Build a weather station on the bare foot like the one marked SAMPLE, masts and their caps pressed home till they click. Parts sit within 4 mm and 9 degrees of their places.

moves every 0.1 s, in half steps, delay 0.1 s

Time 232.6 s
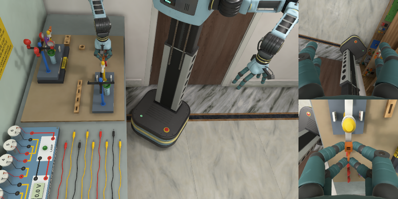C552 R456741510497600508400498495008t518489631i519513630m481507631r481493631e444680581 L632702442500600500405500468112t519566631i519434631m481434631r481566631e673638506

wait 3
R501498504
R501498506
hold
R501500504
hold
hold
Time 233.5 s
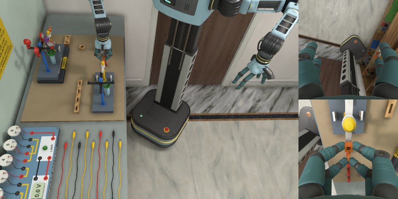C552 R457741510497600508400498495008t518489631i519513630m481507631r481493631e444680581 L632702442500600500405500468112t519566631i519434631m481434631r481566631e673638506

R498506502500496500500
R496512503500494500500
R496512503
hold
R501502504
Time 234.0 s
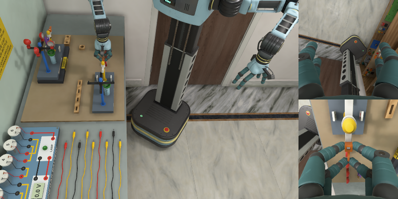C552 R456742510497600508400498492008t518489631i519513630m481507631r481493631e444680581 L632702442500600500405500468112t519566631i519434631m481434631r481566631e673638506

hold
hold
Rt500507497i500489495m500488494r500510495
Rt500499500i500499500m500501500r500501500
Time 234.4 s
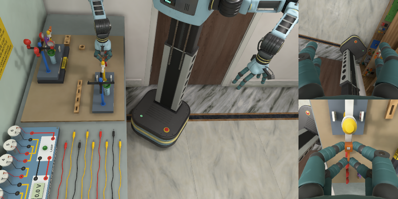C552 R456743510497600508400498492008t518489631i519513630m481507631r481493631e444680581 L632702442500600500405500468112t519566631i519434631m481434631r481566631e673638506

Rt500498500i500502500m500502500r500498500
Rt500496500i500504500m500504500r500496500
Rt500490500i500510500m500513500r500486500
Ri500510500m500513500
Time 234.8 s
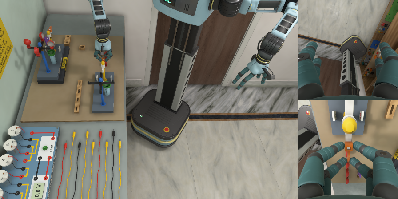C552 R456743511497600508400498492015t518485631i519517631m481511631r481489631e444680581 L632702442500600500405500468112t519566631i519434631m481434631r481566631e673638506

Rt500495500i500504500m500509500
Rr500496500
hold
hold
R500490502
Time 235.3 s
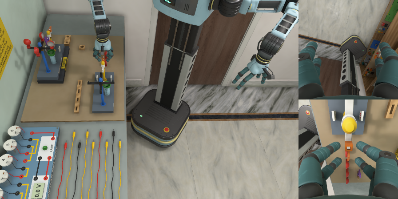C552 R456743511497600508400498492029t518478631i519523631m481522631r481478631e444680581 L632702442500600500405500468112t519566631i519434631m481434631r481566631e673638506

R500474502
R501460504498504500500
R501452506498512500500
R500456512500524500500
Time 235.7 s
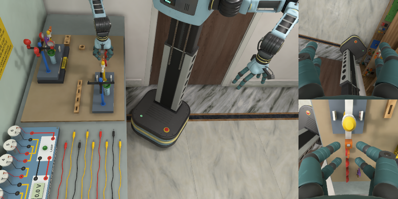C552 R456740511497600508400498493028t518478631i519522631m481522631r481478631e444679581 L632702442500600500405500468112t519566631i519434631m481434631r481566631e673638506

R499466522500536500500
R496480531500544500500
R495492539500548500500
R496502541500550500500
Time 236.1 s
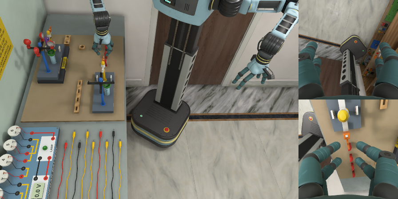C552 R456733513498600507401497510028t518478631i519522631m481522631r481478631e443676584 L632702442500600500405500468112t519566631i519434631m481434631r481566631e673638506

R496506541502550500500
R495508539500550498500
R495510539500550498500
R495512537500550500500
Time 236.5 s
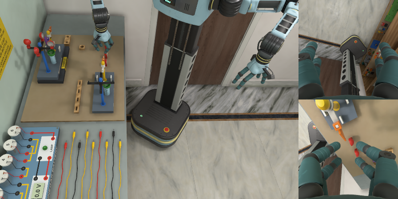C552 R455734520501600508408498538028t518478631i519522631m481522631r481478631e442671590 L632702442500600500405500468112t519566631i519434631m481434631r481566631e673638506

R495512537500550500500
R495514537500550500500
R493514537500552500500
R493514535500552500500
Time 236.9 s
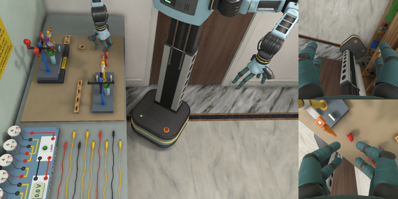C552 R454736526503600507423498563028t518478631i519522631m481522631r481478631e442665596 L632702442500600500405500468112t519566631i519434631m481434631r481566631e673638506

R492512533500550500500
R492512533500550498500
R492512533500550500500
R490512534500550500500
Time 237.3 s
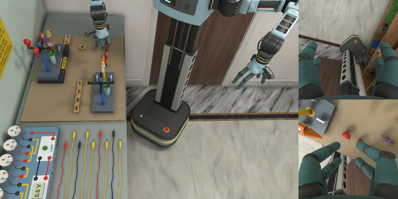C552 R453739531505600505445498583028t518478631i519522631m481522631r481478631e442658600 L632702442500600500405500468112t519566631i519434631m481434631r481566631e673638506

R490514534500550500500
R490514534500550500500
R490514534500550500500
R490512534498550500500
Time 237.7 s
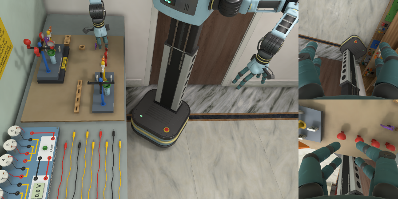C552 R452741536506600504472498596028t518478631i519522631m481522631r481478631e443651602 L632702442500600500405500468112t519566631i519434631m481434631r481566631e673638506

R489512534498550500500
R489512534500550500500
R488514532500550500500
R488514532500550500500
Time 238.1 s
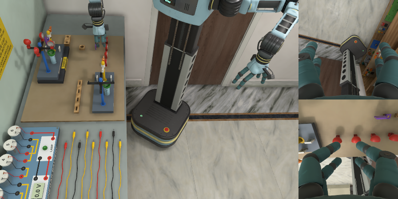C552 R450743542507600501501499600028t518478631i519522631m481522631r481478631e443644603 L632702442500600500405500468112t519566631i519434631m481434631r481566631e673638506

R486514532500550500500
R487512534500550500500
R485512534500550500500
R485512534500550500500
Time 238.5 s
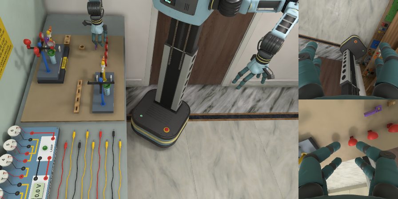C552 R447746547507600499530499595028t518478631i519522631m481522631r481478631e444639604 L632702442500600500405500468112t519566631i519434631m481434631r481566631e673638506

R484514532500550500500
R484514532500550500500
R484514532500550500500
R485514534500550500500
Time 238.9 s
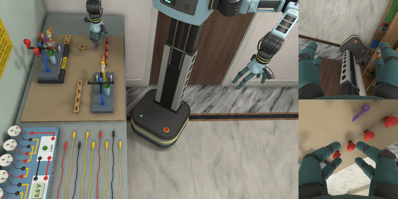C552 R445748552507600496556499583028t518478631i519522631m481522631r481478631e445636604 L632702442500600500405500468112t519566631i519434631m481434631r481566631e673638506

R483512537500550502500
R483512535500550502500
R483514537500550502500
R483516535500550500500
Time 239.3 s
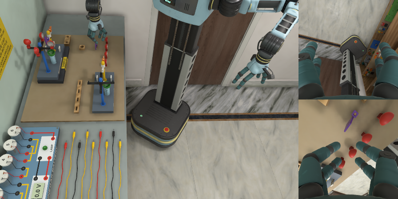C552 R442750558505600495578500563028t518478631i519522631m481522631r481478631e446633605 L632702442500600500405500468112t519566631i519434631m481434631r481566631e673638506

R483518535500550500500
R483520535500550500500
R482522533500550500500
R484524528500548500500
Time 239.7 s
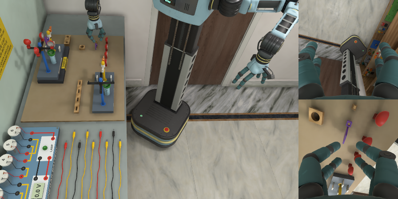C552 R439753563503600493593500537028t518478631i519522631m481522631r481478631e446633605 L632702442500600500405500468112t519566631i519434631m481434631r481566631e673638506

R485528524500546500500
R490526516500538502500
hold
hold
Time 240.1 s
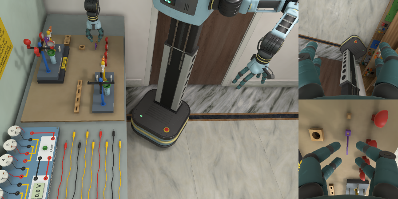C552 R436758568501600493599500511028t518478631i519522631m481522631r481478631e446635605 L632702442500600500405500468112t519566631i519434631m481434631r481566631e673638506

hold
hold
R500500502500500500500
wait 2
R500522500
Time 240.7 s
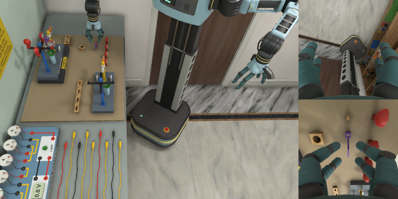C552 R436759568500600493600500507028t518478631i519522631m481522631r481478631e445636605 L632702442500600500405500468112t519566631i519434631m481434631r481566631e673638506

R500546498500502500500
R502562498
R500566500
R500556502500502500500
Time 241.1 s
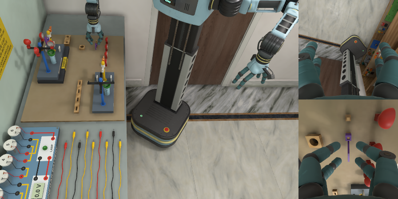C552 R436765568500600493600500506028t518478631i519522631m481522631r481478631e445642605 L632702442500600500405500468112t519566631i519434631m481434631r481566631e673638506

R500544502
R500526502
hold
hold
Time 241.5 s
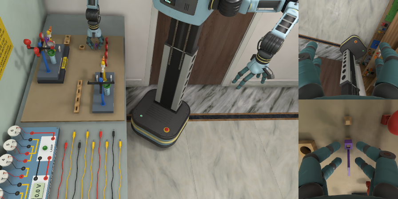C552 R435773568501600493600500505028t518478631i519522631m481522631r481478631e444650605 L632702442500600500405500468112t519566631i519434631m481434631r481566631e673638506

hold
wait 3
R500498498
hold
hold
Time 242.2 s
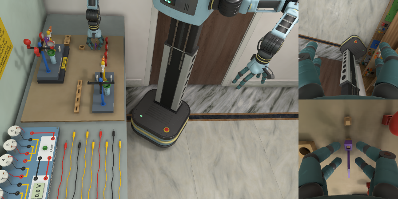C552 R435773568500600493600500505028t518478631i519522631m481522631r481478631e444650605 L632702442500600500405500468112t519566631i519434631m481434631r481566631e673638506

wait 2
Rt500505500i500496500m500495500r500505500
hold
Rt500505500i500496500m500495500r500505500
Rt500505500i500496500m500495500r500506500
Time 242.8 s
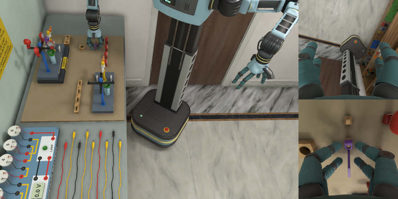C552 R435773567500600493600500505022t518482631i519520631m481519631r481481631e444650605 L632702442500600500405500468112t519566631i519434631m481434631r481566631e673638506

Rt500505500i500496500m500495500r500505500
Rt500505500i500496500m500495500r500506500
Rt500505500i500496500m500495500r500506500
Rt500499500i500496500m500495500r500505500
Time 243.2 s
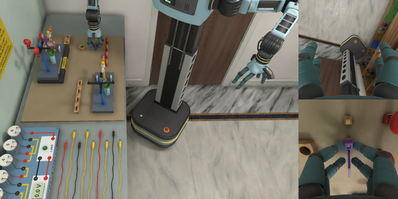C552 R435773567500600493600500505013t518487631i519516631m481513631r481487631e444650605 L632702442500600500405500468112t519566631i519434631m481434631r481566631e673638506

Rt500499500i500501500m500495500r500506500
Rm500494500r500506500
Rt500503499i500496499m500496499r500504499
Rt500509496i500487495m500488494r500511494
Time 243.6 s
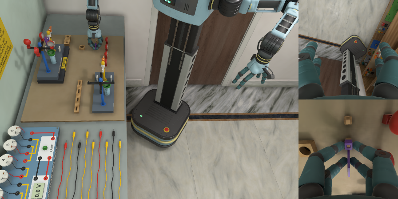C552 R435773567500600493600500505013t518486631i519516631m481509632r481492632e444650605 L632702442500600500405500468112t519566631i519434631m481434631r481566631e673638506

Rt500514494i500479491m500480489r500519489
Rt500515493i500478490m500478487r500522487
R500492500
R500476500
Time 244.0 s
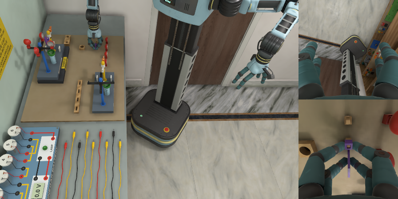C552 R435773567500600493600500505008t518489630i519513631m481508631r481493631e444650605 L632702442500600500405500468112t519566631i519434631m481434631r481566631e673638506

R501456496i500479490
R501438490
R502426469
R500418443500500498500
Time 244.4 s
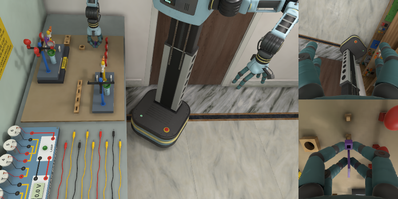C552 R435767567500600493600500505008t518489630i519513631m481508631r481493631e444645605 L632702442500600500405500468112t519566631i519434631m481434631r481566631e673638506

R500418415498500498500
R502426395
R502438383498498498500
R503448376498498498500
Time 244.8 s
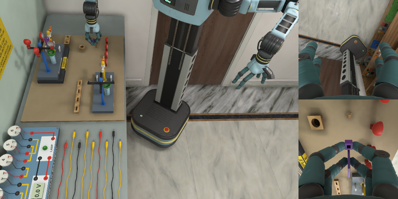C552 R435754555500600492600500505008t518489630i519513631m481508631r481493631e445639605 L632702442500600500405500468112t519566631i519434631m481434631r481566631e673638506

R505452374
R511454373496500499500
R517454375
R525454375
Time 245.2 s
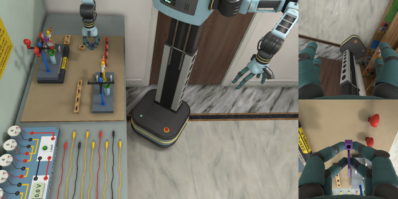C552 R436745534501600492600499506008t518489630i519513631m481508631r481493631e443650603 L632702442500600500405500468112t519566631i519434631m481434631r481566631e673638506

R534452378
R542452381496500501500
R551454384
R557454385496498501500t500513495
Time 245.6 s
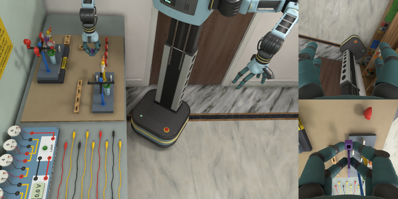C552 R441738513502600490600499506008t518489630i519513631m481508631r481493631e442667593 L632702442500600500405500468112t519566631i519434631m481434631r481566631e673638506

R559456389
R558458395
R554468408498500498500
R548482421
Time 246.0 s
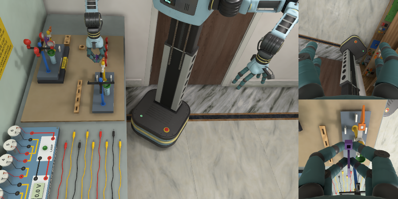C552 R450731494502599489600499507008t518489631i519513631m481508631r481493631e443679576 L632702442500600500405500468112t519566631i519434631m481434631r481566631e673638506

R534502441
R521520465498500500500
R510524484
L499498504
